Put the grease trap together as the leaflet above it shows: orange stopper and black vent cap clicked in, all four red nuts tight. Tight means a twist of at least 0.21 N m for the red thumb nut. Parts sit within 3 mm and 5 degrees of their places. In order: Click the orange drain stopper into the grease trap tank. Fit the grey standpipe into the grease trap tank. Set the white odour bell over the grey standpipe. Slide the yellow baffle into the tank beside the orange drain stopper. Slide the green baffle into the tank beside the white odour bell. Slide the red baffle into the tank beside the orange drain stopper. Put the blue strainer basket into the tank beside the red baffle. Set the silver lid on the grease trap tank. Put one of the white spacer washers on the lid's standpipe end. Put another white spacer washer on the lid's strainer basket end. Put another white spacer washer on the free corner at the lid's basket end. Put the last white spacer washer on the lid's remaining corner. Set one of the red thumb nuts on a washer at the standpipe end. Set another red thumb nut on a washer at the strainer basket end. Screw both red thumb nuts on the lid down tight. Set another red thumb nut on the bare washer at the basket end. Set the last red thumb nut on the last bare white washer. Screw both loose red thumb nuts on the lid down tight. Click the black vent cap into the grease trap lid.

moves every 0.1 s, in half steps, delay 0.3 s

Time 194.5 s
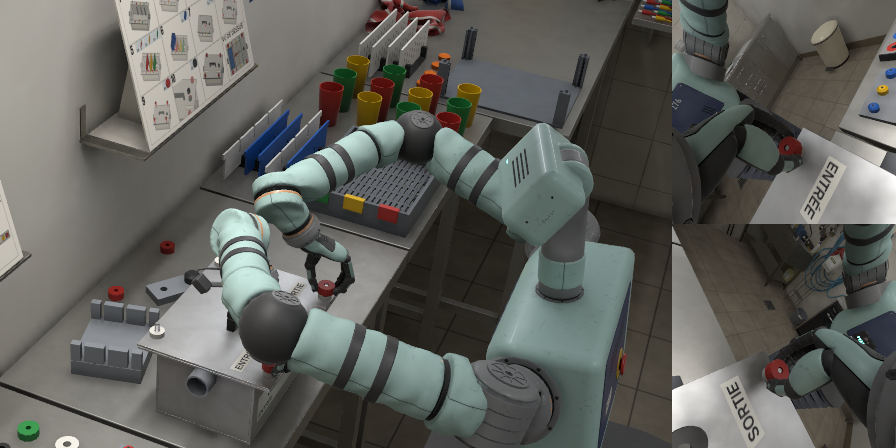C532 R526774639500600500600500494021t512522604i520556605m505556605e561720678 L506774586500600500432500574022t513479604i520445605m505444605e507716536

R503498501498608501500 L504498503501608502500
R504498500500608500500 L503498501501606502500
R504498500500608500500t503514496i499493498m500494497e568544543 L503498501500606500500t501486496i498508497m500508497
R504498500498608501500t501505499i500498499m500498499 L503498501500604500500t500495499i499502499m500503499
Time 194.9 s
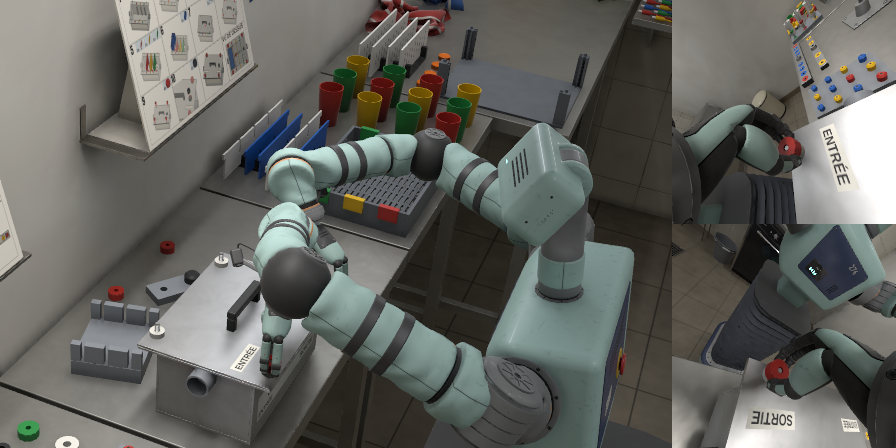C532 R526774640500600500555500416021t512522604i520556605m505556605e575738695 L505774586500600500518500598022t512478604i521445605m505443605e514702542

R504498498499600503500t500499500i500501500m500501500 L503498501500596500500t500501500i500499500m500499500e497492447
R504496498499560503500t500498500i500501500 L503498501500558500500t500501500i500498500
R501496497498516501500t501498500i500501500m500501500 L502498499502514499500t500502500i500498500m500498500
R502498499498482501500t502498500i500502500m500501500 L500498500502480499500t500502500i500498500m500498500
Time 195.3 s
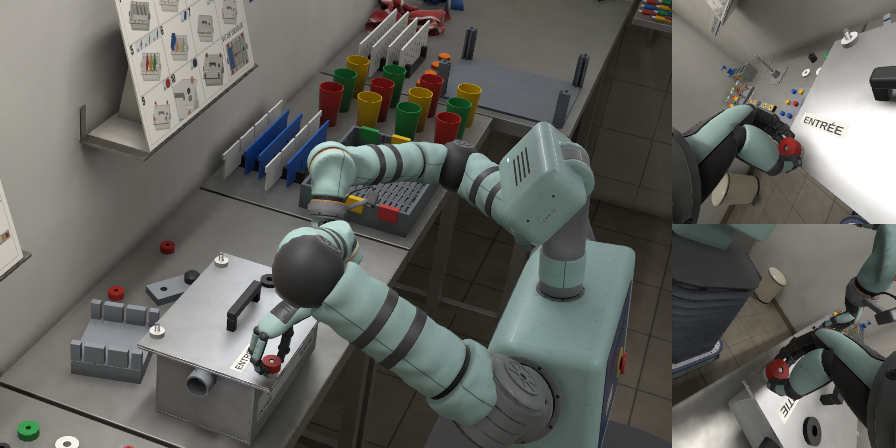C532 R527774640501600500476501403022t511522604i520557605m505557605e589744704 L506774586500600500583500555023t512479604i521445605m504443605e515697533

R502498499500458500500t502496500i500504500m500504500 L500498500500458500500t500505500i500494500m500495500
R502498499501430502500t501496500i500503500 L502498499500432500500t501504500i499494500m501495500
R504498498500410500500t500497500 L501498497500412500500t501502500i499496500m501498500
R501496497500402500500t500499500 L502498495500404500500i499499500
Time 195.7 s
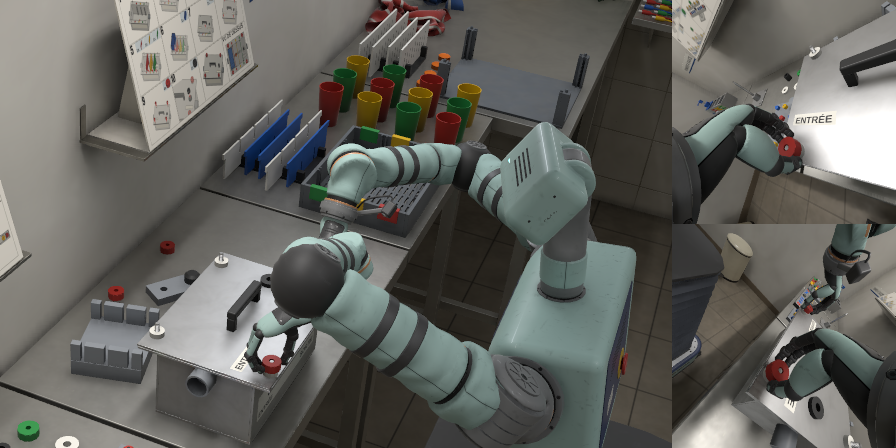C532 R527774640500600500466500406026t511520604i520559605m505558605e590745704 L506774587500600500588500547027t512481604i521442605m504440605e515697532

R500496496501400502500 L502498495500402500500
R502496495503400501500t501500500 L502496495500402500500
R503496496503398501500i500501500 L502496495500402500500
R503496496501400502500 L503498496500404500500e477550490
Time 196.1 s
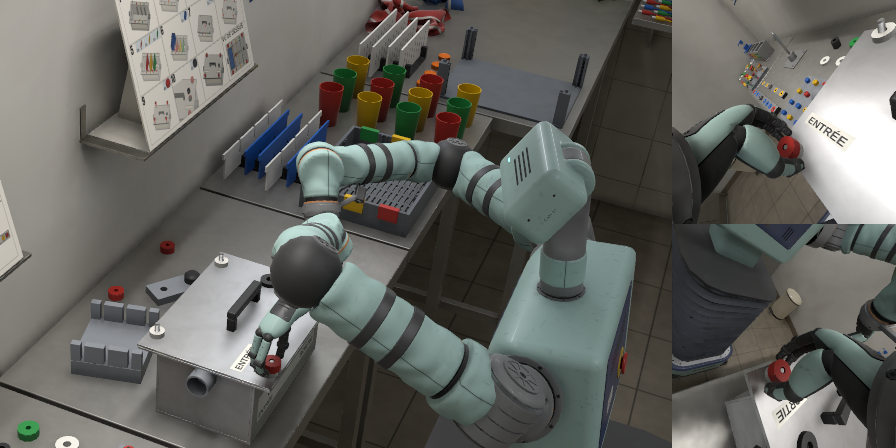C532 R527774640500600499528499404033t512516604i520562605m505562605e579741698 L506774587500600500545500589035t512484604i520437606m505437605e514701541

R503496496500400500500m500501500 L503498496500404500500
R501496497503400501500 L504498495500402500500
R502498499503400501500 L504498495500402500500
R504498498501398502500 L503498496500404500500
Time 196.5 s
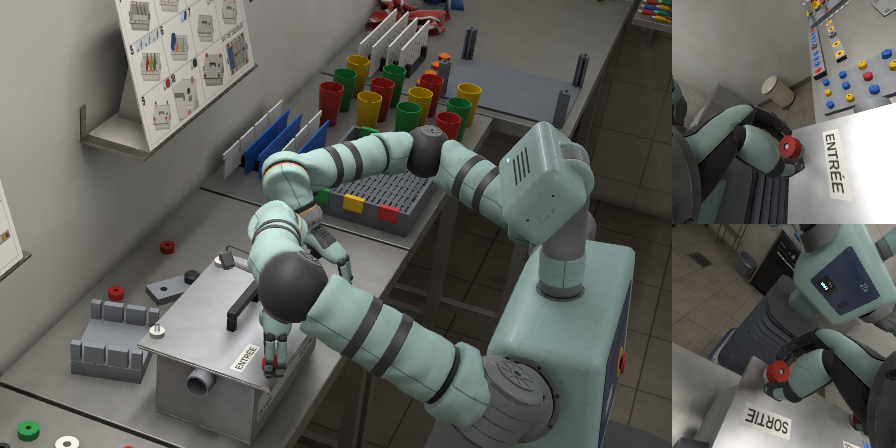C532 R527774640500600499591500459033t512516604i520562605m505562605e564725683 L506774586500600500462500592034t512484604i520437606m505437605e509712540

R502496499501398502500t500502500i500498500m500498500 L504500498500404500500t500497500i500503500m500503500
R503496501500400500500t500504500i500496500m500496500 L504498498500402500500t500495500i500506500m500505500
R503496501500408500500t500504500m500496500 L504498498500408500500t500495500m500505500
R504496498500442500500t500504500i500496500m500496500 L504498500500444500500t500495500i500506500m500505500
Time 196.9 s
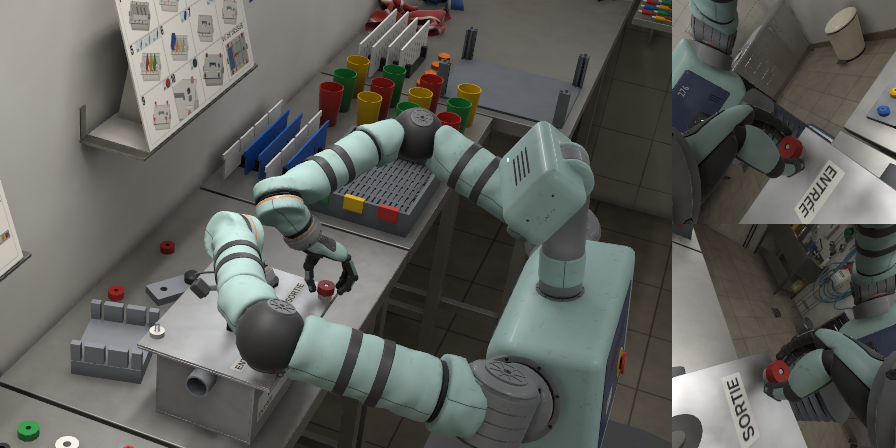C532 R527774640500600500594500535034t512516604i520562605m505563605e560711671 L506774586500600500409500541034t512484604i520437606m505437605e505725527

Rt500503500i500496500m501496500 L505496502500480500500t500496500i500506500m500505500
R502498504500498500500t500498500i500501500m501496500 Lt500501500i500506500m500501500
Rt500502500i499499500m500499500 Lt501498499i500502499m500502499
R503498501500508500500t501510498i499496499m500497499 L503498501500510500500t501490498i499504499m500505498
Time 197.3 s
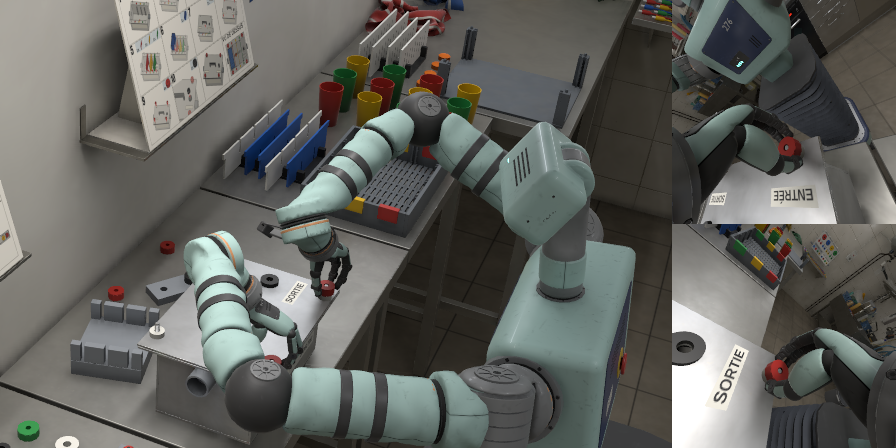C532 R527774639500600500562500579026t513520604i521559605m505558605e561705668 L506774585500600500401500489024t512480605i520444606m505442606e504733517

R504498498501546502500t501513497i499495499 L500498500500546500500t501481495i498507497m500508497
R504498498501588502500t501509498i500497499e490550523 L500498500501586502500t501484496m500507498
R504498500498606501500t501509498i499496499m499496498 L502498504499602503500
R504498500498608501500t501511498i499494499m499494498 L502496504498606501500t501484496i499509498m499509497
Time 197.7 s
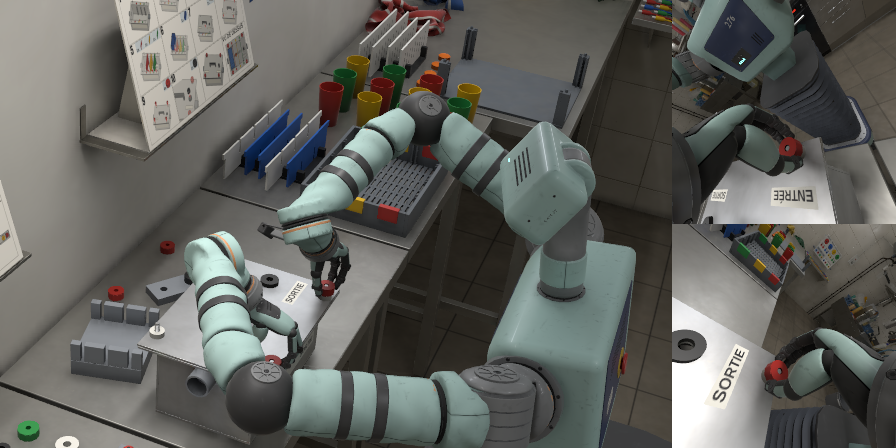C532 R527774640500600500564500577025t513520604i520558605m505557605e561705668 L506774586500600500400500491023t513480604i520446606m505444605e504733518

R506498499500608500500t501513497i499493499m499493498 L503496501498606501500t500482495i499510497m499510496
R505500497500608500500t501515495m500493497 L503496501501606502500t499481494i498512497m499511496
R504500498500608500500t501518494i499493498 L503496501501606502500
R504498498498608501500t501519494i499493498m500493497 L503496501499606503500
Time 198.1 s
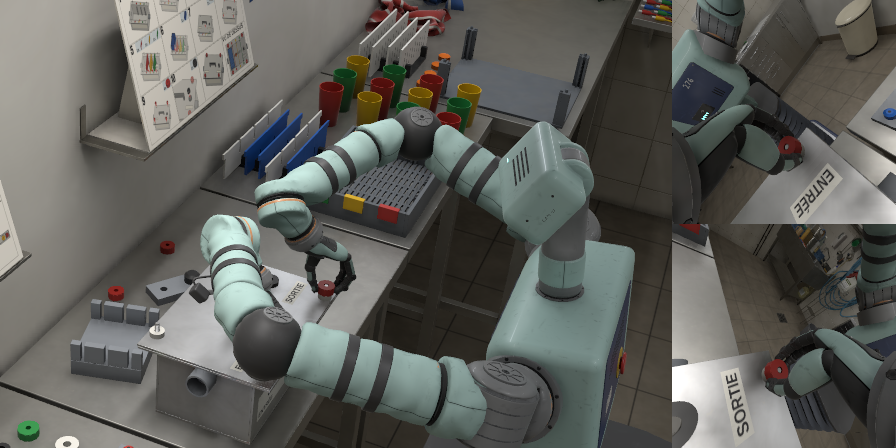C532 R527774639500600500600500503023t513521604i520557605m505557605e562721679 L506774586500600500425500567021t514477604i520445606m505443606e507716536

R504498498498608501500 L503496501498606501500
R504498498500608500500t502519494 L503496501500606500500
R503498496500608500500 L503496501500606500500
R503498496498608501500t503514496i499495498m500494498 L503496501501608502500t499486496i499508497m500508497e507476469
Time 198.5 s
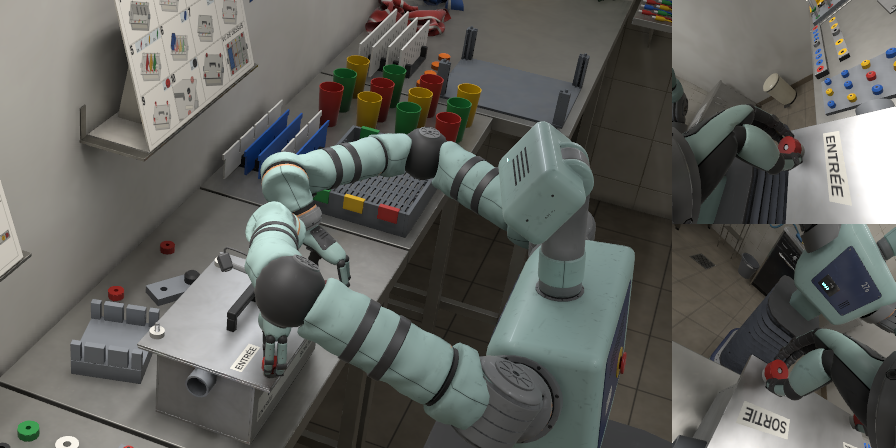C532 R527774639500600500577500436022t513521604i520556605m505556604e568733689 L506774586500600500487500599020t514477604i520445606m505444605e511707542

R503498496499608503500t501505499i500498499m500498499 L503498501502606499500t500495499i500503499m500503499
R503498496501602502500t500499500i500501500m500501500 L504498500502598499500t501500500i500499500m500499500
R503498496498560501500t500498500 L504496500500558500500t501501500i500498500m500499500
R503498496498514501500t501498500i500502500m500501500 L502496499500514500500t501502500i500498500m500498500
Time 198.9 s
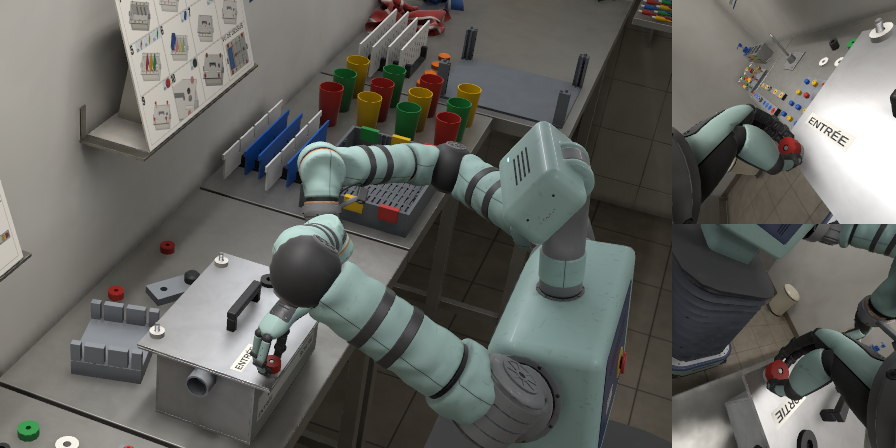C532 R527774640501600500504500400022t512522604i520556605m505557605e583744700 L506774586500600500563500577020t513477604i520446606m504443606e515699538

R502498499501480502500t501498500i500503500m500502500 L500498500500480500500t500503500i500498500m500498500
R502498499501458502500t501497500i500504500m500503500 L500498500500458500500t499506500i500494500m500495500
R501498497500430500500 L501498497502432499500t499504500
R501498497500408500500m500502500 L502498495500410500500m501498500
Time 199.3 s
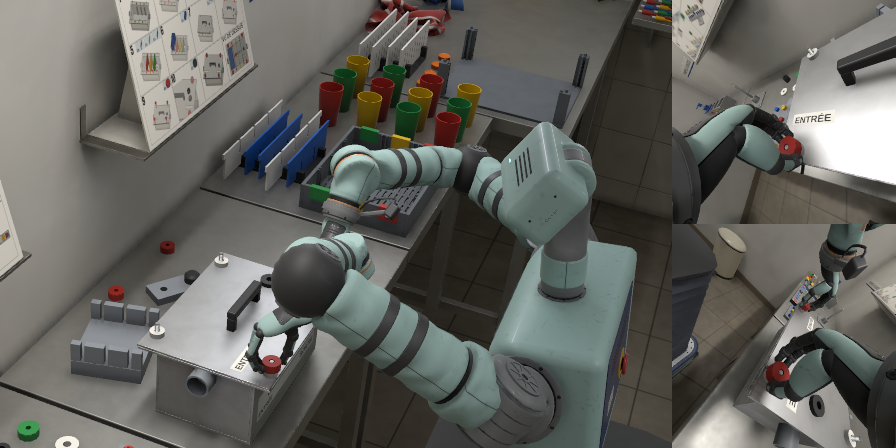C532 R527774639501600500460500408027t511519604i520558605m505559605e590746704 L506774587500600500590500543025t514480605i520443606m504441606e515697533

R500496496500400500500t501499500i500501500 L500498496500404500500i500499500
R501496497501400502500 L501498497500402500500
R503496496501400502500m500501500 L502498495500402500500e484540517
R503496496501398502500i500501500 L503498494500404500500
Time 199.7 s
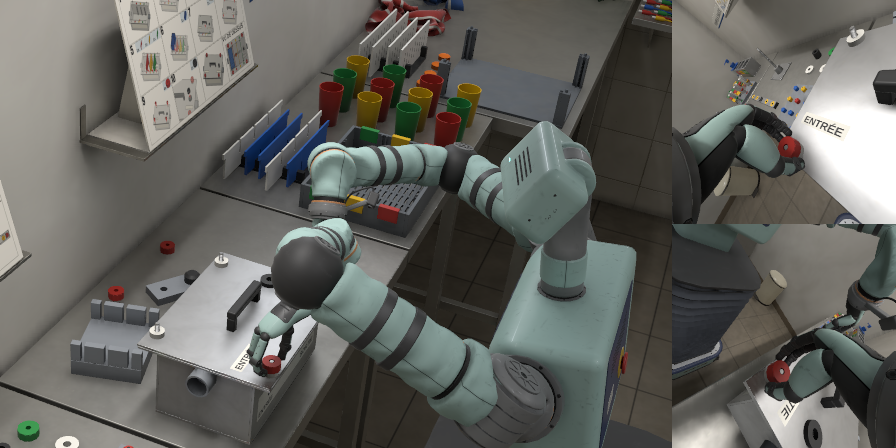C532 R527775640501600500517499401032t512517604i520561605m505561605e579742698 L506774587500600500553500585034t513484605i520437606m505437606e514700541

R503496496503398501500 L504498495500404500500
R503496496503398501500 L503498496500402500500
R503496496501398502500 L502498495500402500500
R502496499501398502500 L504498495500404500500e475566452
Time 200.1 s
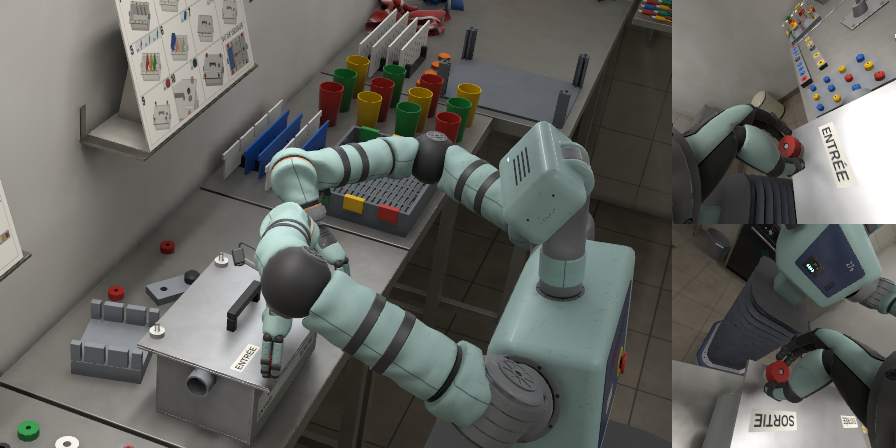C532 R527775639500600499575499434033t512516604i520562605m505562605e569733690 L506774586500600500489500599034t513484605i520437606m505437606e512707542

R502498499501398502500 L505498497500402500500
R504498498500398500500t500502501i499498501m500498501 L504498498500402500500t500497500i500505500m500504500
R504496498502398499500t500504501i499496501m500496501 L504498498500402500500t500495500i500507500m500506500
R502496499501406502500m500495500 L504498498500408500500t500495500m500506500
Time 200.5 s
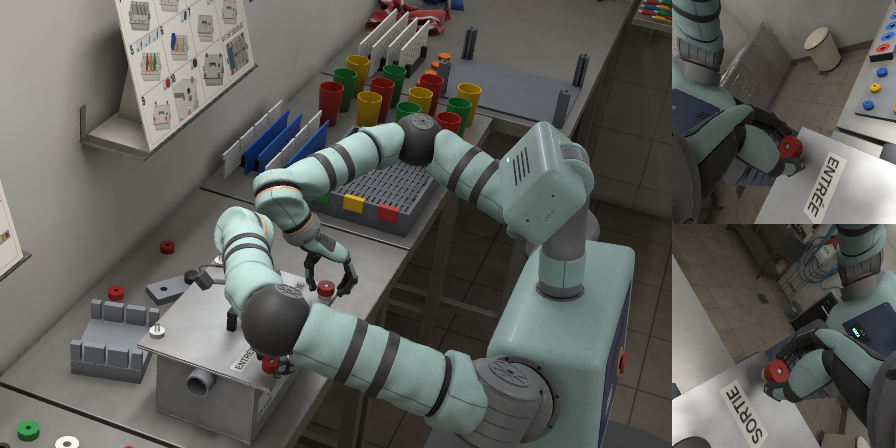C532 R527774639500600499600500506034t512516604i521562605m505563605e561718677 L506774586500600500424500565034t513484605i520437606m505437606e506719534

R503496501500444500500t500505500i500494500m500494500 L504498500500444500500t500495500i500507499m500506499
R504498503500482500500t500506500i500493500m500494500 Lt500499500i500503499m500502499
Ri500499500m500495500 Lt501491498i499505499m500505498
R501498502t500501499i500497499m500499499 Lt502483495i499507498m500508497
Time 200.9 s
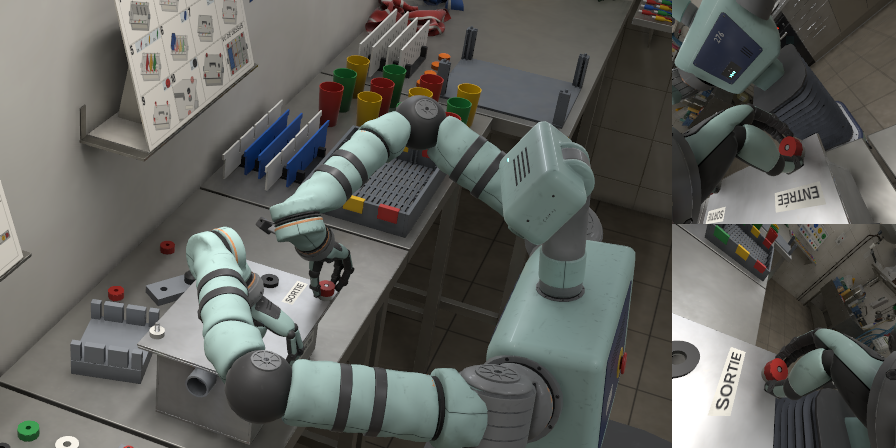C532 R527774639500600500565500576027t513520605i520559606m505559605e561705668 L506774585500600500400500491026t512481605i520443606m505442606e504734517

R500498500500508500500t501510497i500494498m500497498 L503496501500508500500t503478493i498510497m499510496
R501498502500546500500t502517495i499490497m500493497 L502498499500546500500
R502498504500588500500t503521493i498487496m499490496e492546523 L500498500498586501500i498511496m500510496
R504498503498606501500 L501496502499602503500t502480494i499511497
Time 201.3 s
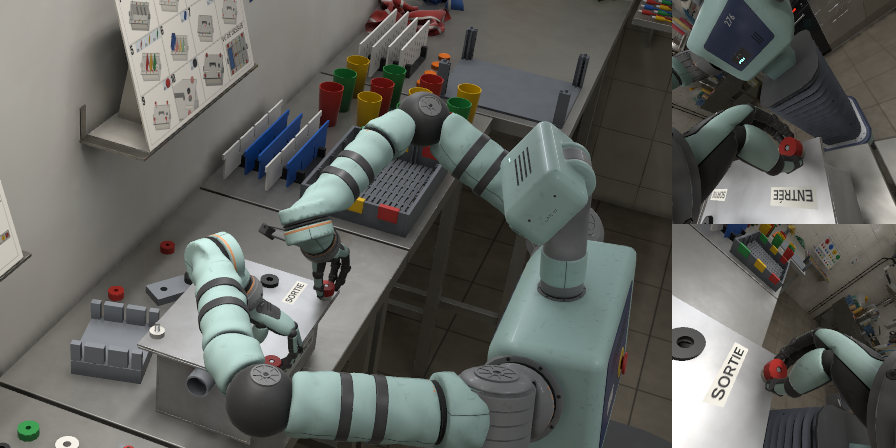C532 R527774639500600500563500578023t512521605i520558606m505556606e560705668 L506774586500600500401500489023t513479604i520445606m506444605e504734518

R504498503500610500500t505521493 L501496502501604502500
R504498503500612500500 L501496502500606500500
R504498500500612500500t506521493i499489497 L500496500500606500500
R505498502500612500500 L501496502501606502500
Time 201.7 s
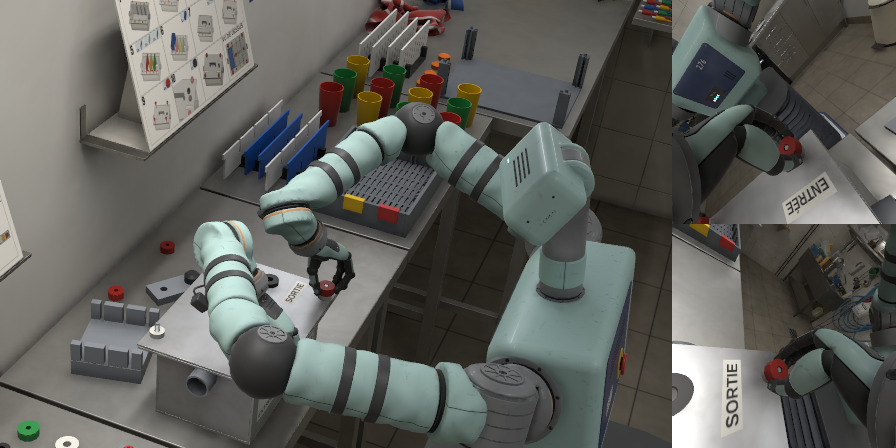C532 R527774639500600500597500525020t510522604i520556605m505554605e560717675 L506774586500600500414500550022t513478604i520444605m505443605e506721533

R505498502500610500500 L501498502501606502500
R505498502499612498500 L501496502501608502500
R505498502497612499500e567570558 L501496502500608500500
R505498502497612499500 L501496502500606500500
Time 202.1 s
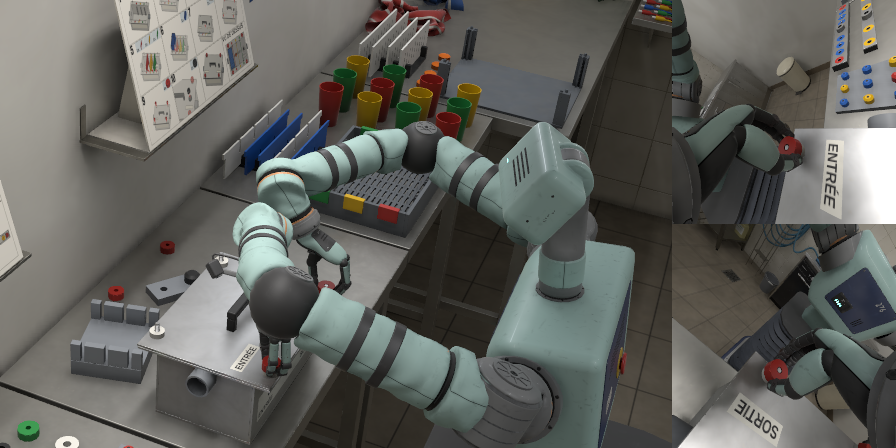C532 R526774639499600501583501444020t510522604i520555605m504554605e568732689 L506774586500600500477500597022t513478604i521445606m505443605e511707542

R505498502497612499500t506516496i498492498m500494498 L504496503501604502500t501485496i498507498m499509497
R504498500498610501500t502505499i499497499m500497499 L504496503501606502500t500495499i500502499m500503499
R506496499498602501500t500499500i500500499m500500499 L503496501500598500500t500501500i500499500m500499500e499490446
R506496499497562499500t500498500i501501500m500501500 L504498500500558500500t500501500i501498500m501498500
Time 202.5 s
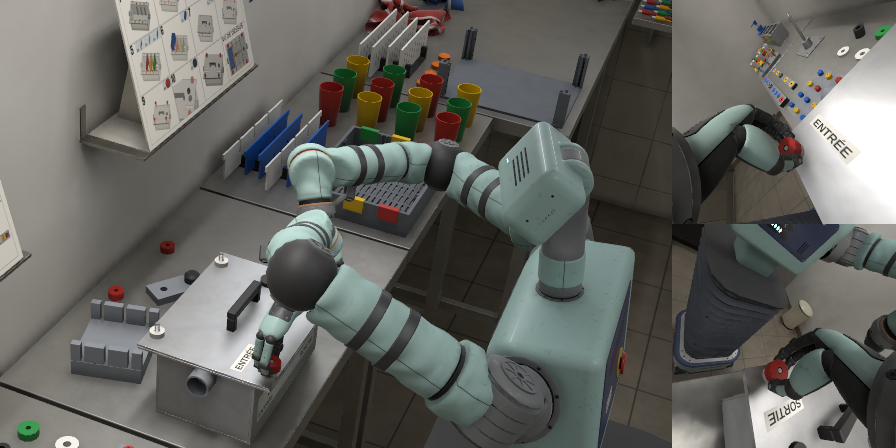C532 R526774639500600501513501401020t510522604i520555605m504554605e583744700 L505774586500600500556500583021t513478604i520446605m506443605e515699538

R504498498497518499500t501498500i500501500m500501500 L504498498502514499500t500502500i500497500m500498500
R502498499500484500500t502498500i500502500m500501500 L502498499502480499500t499503500i500497500m500498500
R504498498500458500500t502495500i500505500m500505500 L502498499500456500500t499505500i500493500m500495500
R504498498500430500500t503495500i500505500m501506500 L501498497500432500500t499504500i500494500
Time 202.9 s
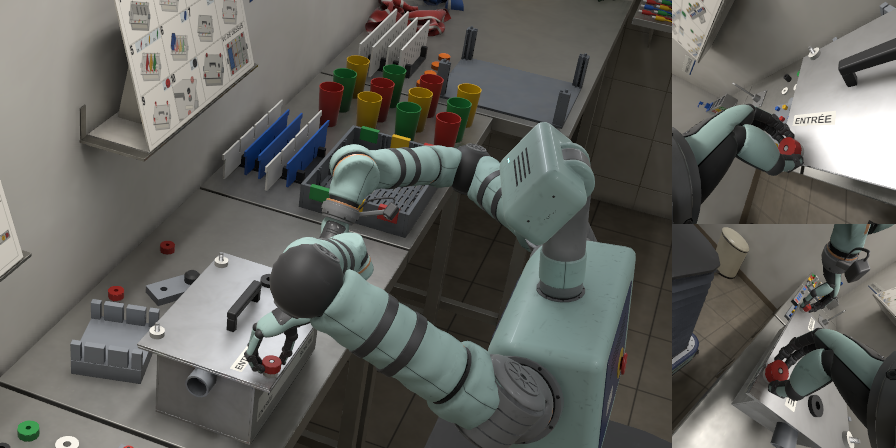C532 R527774639500600500457500410024t508520604i520557605m504557605e591746704 L506774587500600500592501540024t514480604i521445605m505442605e515697531

R502498499500408500500t502497500 L501498497500412500500m500497500
R501496497500400500500t502500500m501502500 L500498496500402500500i499499500m500500499
R501496497500398500500 L500498496500402500500m500501500
R503496496502398499500 L502496495500402500500
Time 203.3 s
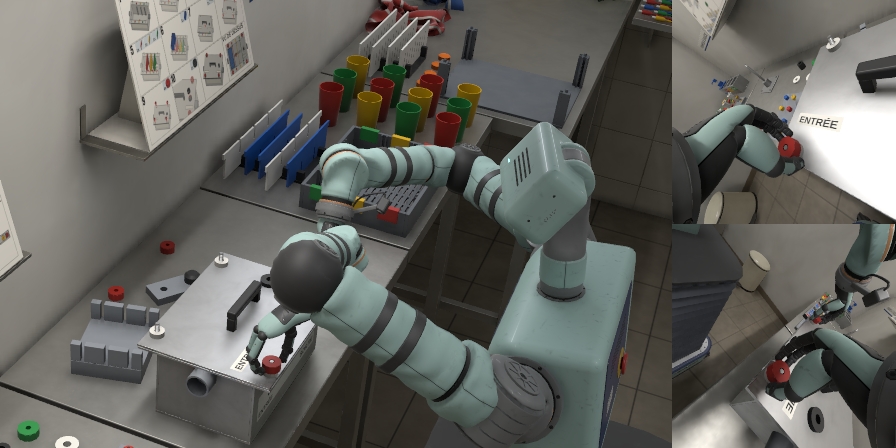C532 R527775640500600500496500400034t511515604i521562605m505562605e583744701 L506774587500600500568500573034t513484604i521438605m506437605e514699539

R503496496503398501500 L503498496500402500500e482542505
R503496496501398502500 L503498496500404500500
R501496497501398502500 L504498495500404500500t500499500
R501496497501398502500 L504498495500402500500
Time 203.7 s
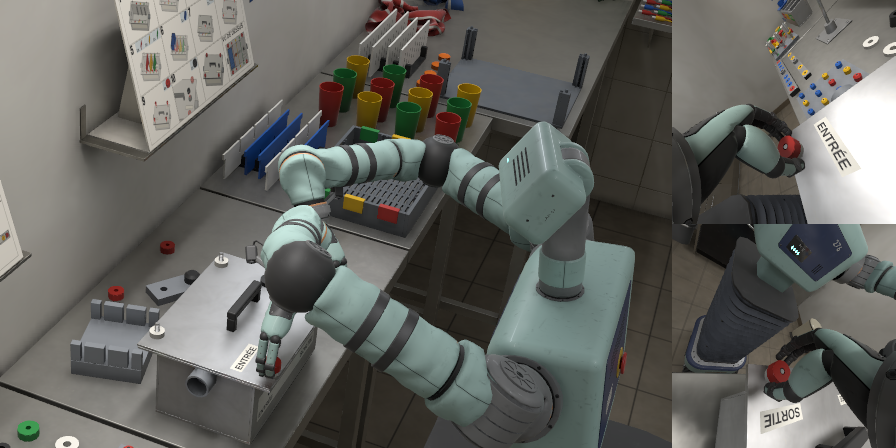C532 R527775640501600499560499420034t512516604i520562605m505563605e572737693 L506774586500600500508500600035t513484604i520437605m505437605e513704542

R504496498503398501500 L503498496500402500500e474568455
R504496498503398501500 L503498496500402500500
R502496499500398500500t501503500i500497500m500497500 L504498495500402500500t500497500i500503500m500503500
R502498499500396500500t501505500i500495500m500495500 L505498497500402500500t500495500i500505500m500505500
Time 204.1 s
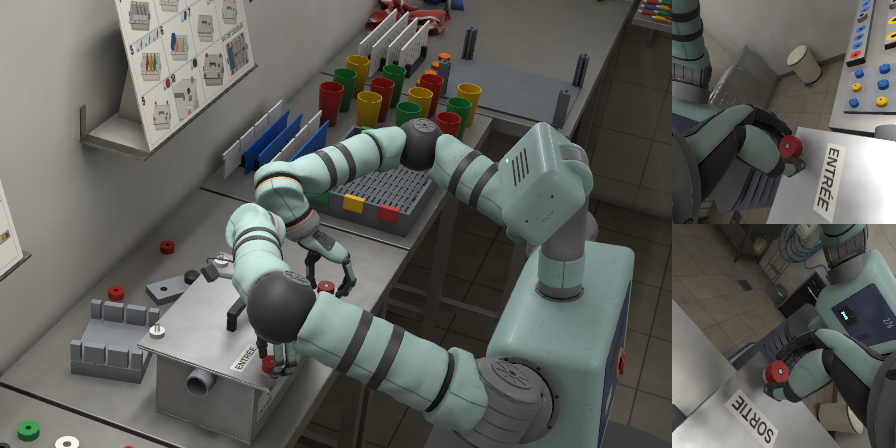C532 R527774640500600499599500485034t512516604i520562605m505563605e562722680 L506774586500600500437500578034t513484604i520438605m505437605e508715537

R502498499500404500500i500495500m500495500 L504498500500408500500i500505500m500506500
R504496500500442500500t500504500i500495500m500495500 L504498500500442500500t500496500i500505500m500506500
Rt500504500i500499500m500495500 Lt500501500i500505500m500506500
R502498504500498500500t499499500m500495500 Li500505500m500500499
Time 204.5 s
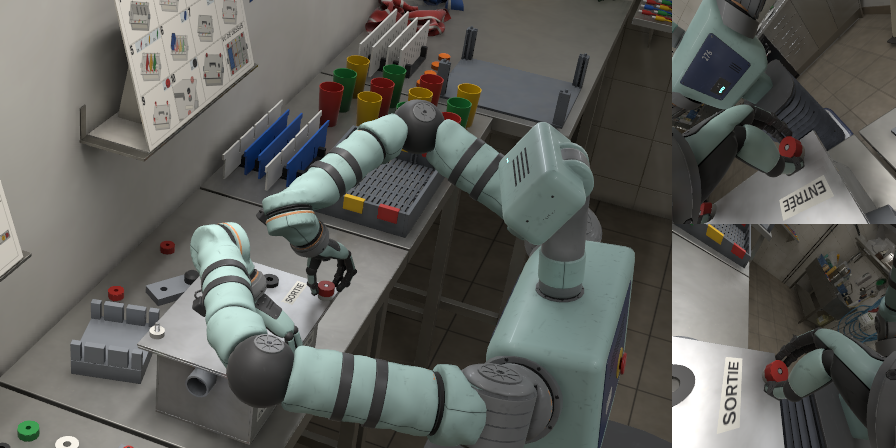C532 R527774639500600500574500567028t513519604i520559605m505559605e560706669 L506774586500600500400500505028t513481604i520441605m505441605e504733519

R501498502t500503499i499496499m500498499
Rt501512497i499493498m500496498 Lt501490498i500503499m500505498
R502498499499508503500t501513497 L500498500500508500500t501483496i499506498m499509498
R501498502499546503500t501514497i499493499m500495498 L500498500501546502500t501488498i499503499m500506499
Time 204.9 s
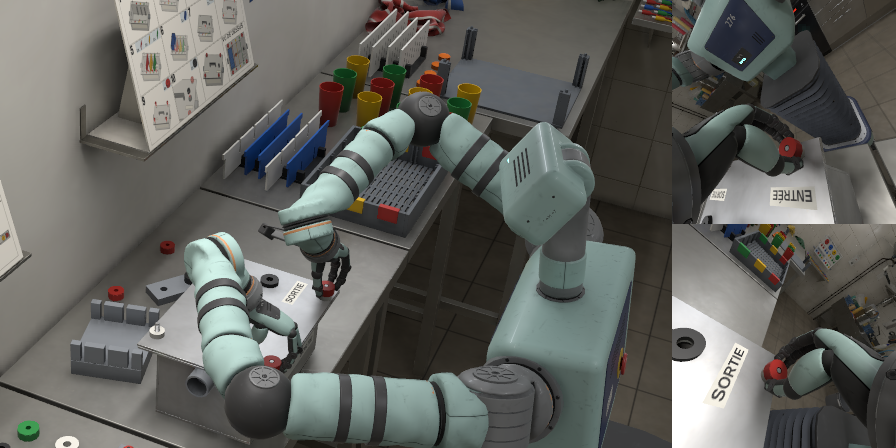C532 R527774640501600500562499578025t513519605i521558606m505556606e561705668 L506774586500600500401500488026t512483605i520445606m506443606e504735517

R501498502500588500500i499493498m500494497e492546523 L501498502501588502500t501488497i499505498m500507498
R501498502500606500500t502514496m500493497 L502498504498604501500t501486497i499507498m500508497
R501498502500610500500t503516496i498491498m500492497 L501498502498606501500t501484496i499508498m500509497
R503498501500610500500t504518495i498491498m499491497 L501498502500608500500t500483495i499510497m499510496
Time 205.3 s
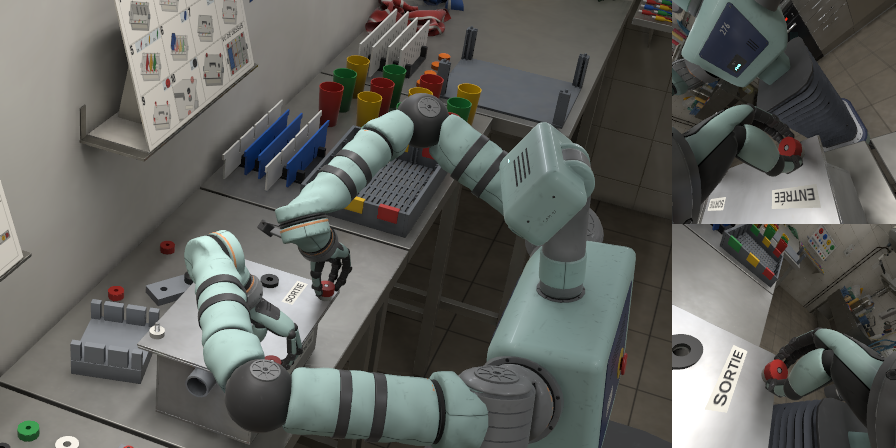C532 R527774639499600500573500568023t512521604i521557605m505556605e560707669 L506774585500600500400500504023t513480604i520445606m505444606e504732521

R503498501498610501500t505519494i498490497m499490496 L501498502501610502500t500481495
R503500501498610501500 L501498502501610502500t500480494i498511496m499511496
R503500501500610500500 L501498502500610500500m500511496
R503498501500610500500 L501496502500608500500t501481494
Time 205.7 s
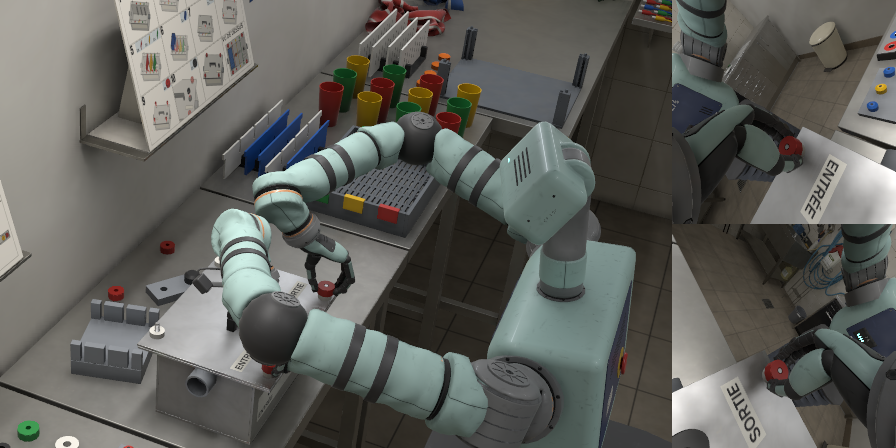C532 R527774639500600501600500492022t511521604i520556605m505556605e561721679 L506775586500600500434500575022t513479604i520445606m505444605e507717536

R503498501498610501500e563568555 L501496502501608502500
R503498501498610501500 L502498504501610502500
R503498501498612501500t504514496i499492498m500493498 L502496504500608500500t501485496i499508498m500508497
R503498501498612501500t501505499i499497499m500498499 L502496504500608500500t501495499i500503499m500503499e503482453
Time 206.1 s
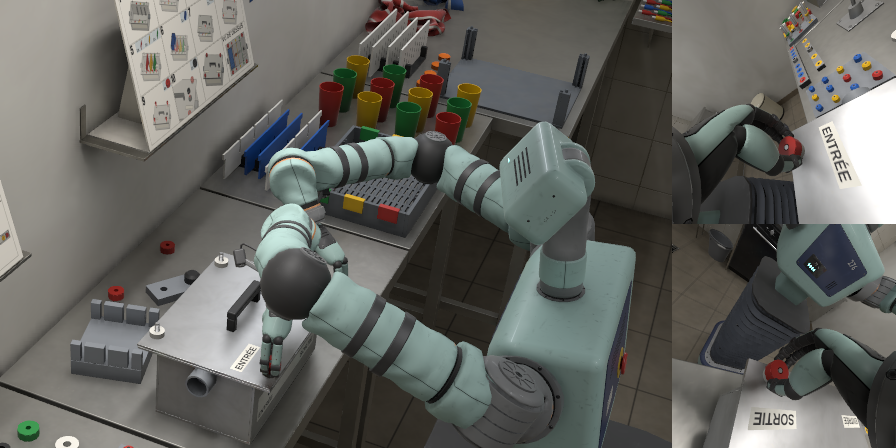C532 R526774639500600501560501420021t512522604i520556605m504556605e572737693 L506775586501600500511500599022t512479604i520445605m505444605e513705542

R503498501499602503500t500499500i500501500m500501500 L502498504502600499500t501500500i500499500m500499500
R502498499499560503500t500498500 L504498503502560499500t501501500i500498500m500499500
R502498499498514501500t500498500i500501500m500501500 L503496501500514500500t501501500i500498500m500499500
R503498501500482500500t500498500i500502500m500502500 L501498502500480500500t500502500i500498500m500498500
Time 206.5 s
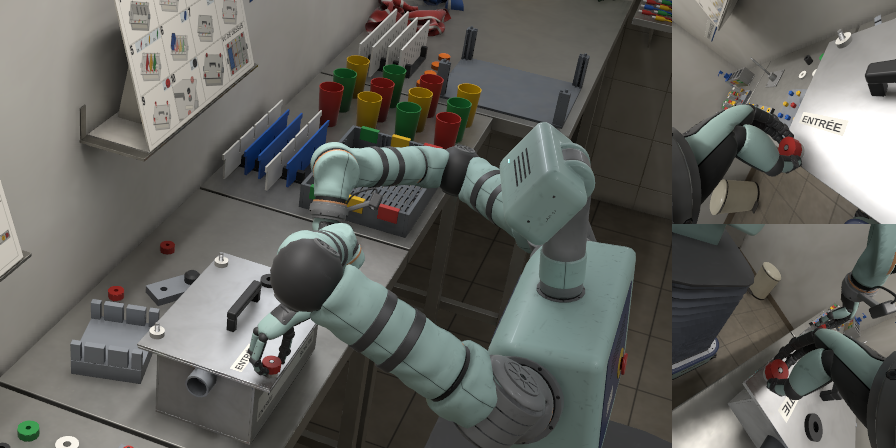C532 R526775640501600500470501405023t512522604i521558605m504557605e590747704 L506775586500600500587500550023t511480604i520444605m505443605e515698531

R503498501500458500500t501496500i500504500m500504500 L501498502502456499500t500505500i500496500m500495500
R502498499500430500500i500504500 L502498499500430500500t500504500i500496500m500495499
R503498496501408502500t500497500m500503500 L501498497500410500500t501502500i500497500m501496499
R503496496501398502500t500499500i500501500m500501500 L500498496501402502500m501499500
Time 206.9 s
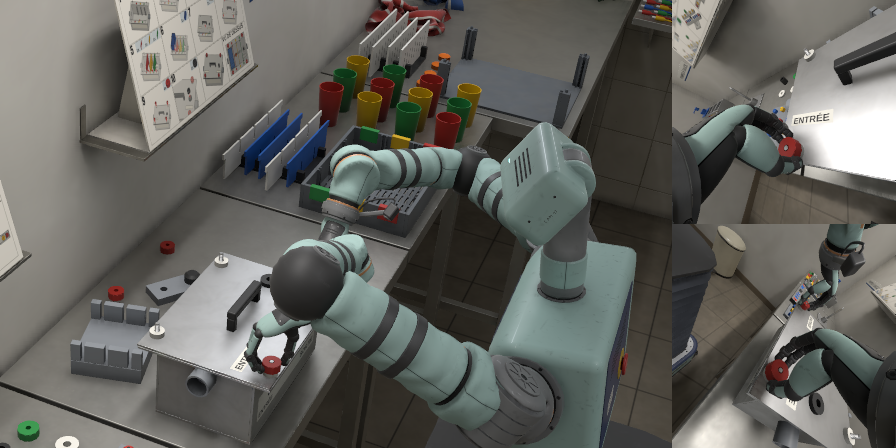C532 R527775640500600500464500407028t511519604i521560605m504559605e589747703 L506775587500600500589500545028t512482604i520442605m505441606e515698533

R502496495500396500500i499500500m501500500 L502498495500400500500i500499500e487536527
R502496495500396500500t501500500m501500500 L502498495500400500500
R501496497503398501500 L502498495500400500500
R501496497503398501500 L503498494500400500500
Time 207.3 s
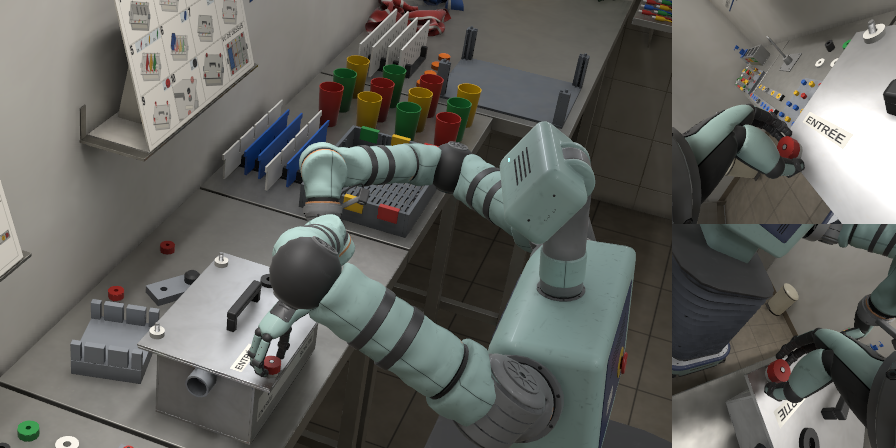C532 R527775640500600500533500406034t512516604i521563605m504562605e576740696 L506775587500600500540500592035t513484604i520438605m506437605e513703541

R503496496501398502500 L504498495500402500500
R504496498501398502500 L503498496500402500500
R502496499503396501500 L503498496500400500500
R502498499503396501500 L503498496500400500500
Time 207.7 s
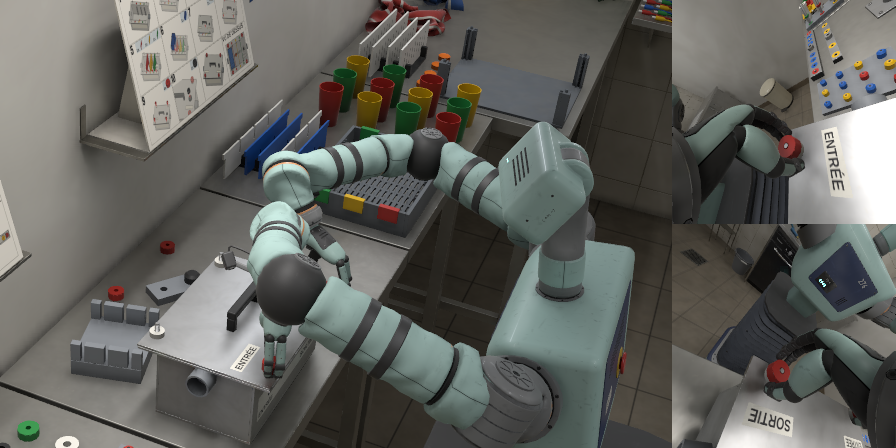C532 R527775640500600499590499457034t512516604i520563605m505562605e564727684 L506775586500600500464500593034t513484604i520438605m506437605e509712540

R504498498500398500500t500502501i500497500m500497500 L505498497500400500500t500497500i500503500m500503500e483574437
R504496498500396500500t500504501i500495500m500495500 L505498497500400500500t500495500i500505500m500505500
R502496499500404500500t500504500i500495500m500495500 L504498498500406500500m500505500
R503496501500442500500t500505500i500495500m500495500 L504498500500442500500t500496500i500505500m500506500
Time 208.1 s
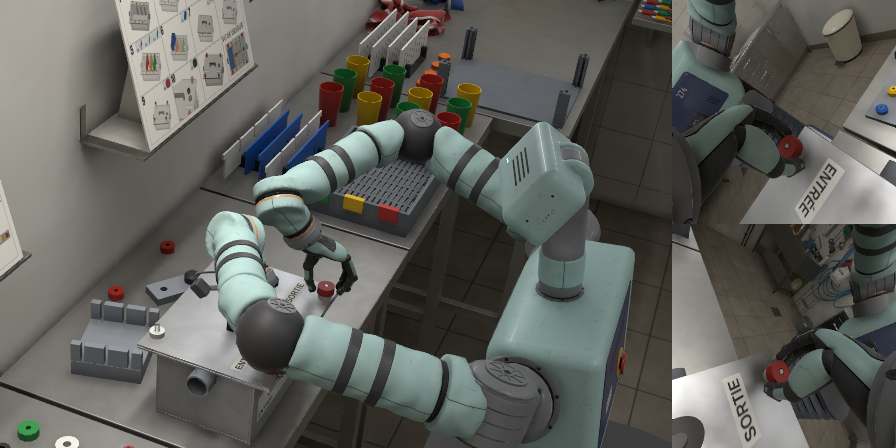C532 R527775640500600500597500524034t512516604i520563605m505562605e560715674 L506775586500600500414500550034t513484604i520438605m506437605e505722531

R503498501500480500500t500501500i500495500m500495500 Lt500496500i500505500m500506500
Ri500495500m500495500 L502498504500498500500t500501500i500505500m500500499
Rt500508498i500497499m500497499 L502498504t500499500i500501500m500502499
R503498501501510502500t501516496i499495498m500495497 L501498502501508502500t500491498i499503499m499505498
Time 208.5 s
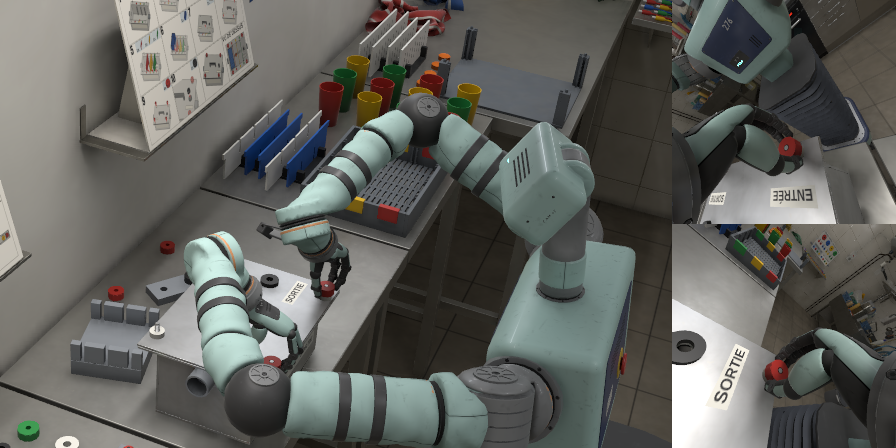C532 R527774639500600500562500578025t513520605i520557606m505557606e561705668 L506775585500600500401500489025t512481605i520443605m506442606e504735517

R502498499501550502500t502523493i499492497m500492496 L500498500501546502500t501483496i499507498m499509498
R501498497498590501500e490548523 L500498500498588501500t502478493i498510497m499511496
R504498500498608501500i498489497m500490496 L502498504498604501500t501481494
R505498502500612500500 L504496503500606500500t501481494i498510497m500512496
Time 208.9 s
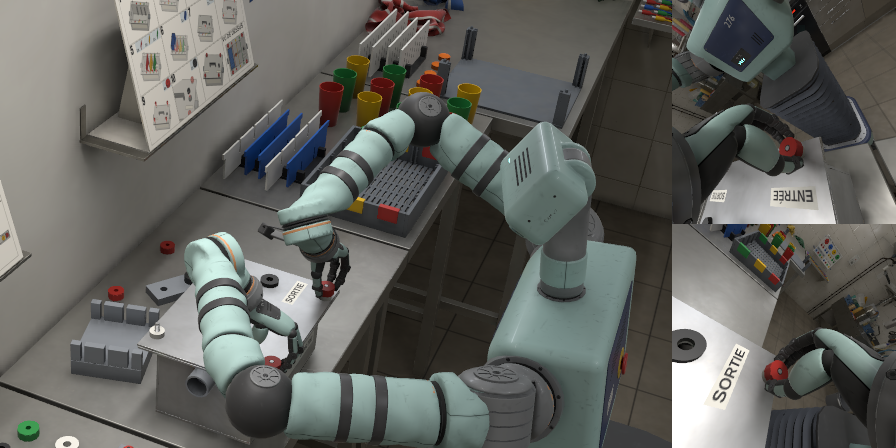C532 R527774639500600501568500573022t512521604i520556605m505555605e560707669 L506775585500600500400500496023t513480604i520445605m505443605e504732521

R504498500500612500500i498489497 L503496501501608502500t499482495
R504498498498612501500t503520494m499490496 L503498501501610502500t498481494
R504498500498612501500 L503496501499610503500
R504498500500612500500e549584562 L501496502499608503500
